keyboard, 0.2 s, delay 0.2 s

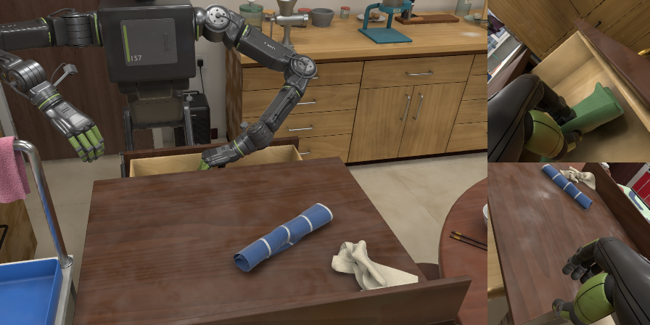R -377 580 944, 14 99 7, 84 -8 -53, 36, tips 15 21 124, 21 73 126, 4 72 125, -12 73 122, -28 75 109. L -108 792 1131, -34 94 -8, 92 35 19, 1, tips 15 -30 124, 21 -46 124, 4 -46 125, -12 -47 122, -28 -90 109. Base. Camera 1496, 1 54 84, 100 -1 0

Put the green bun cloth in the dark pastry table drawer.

R> x1 L> d9 f2 w3 x1
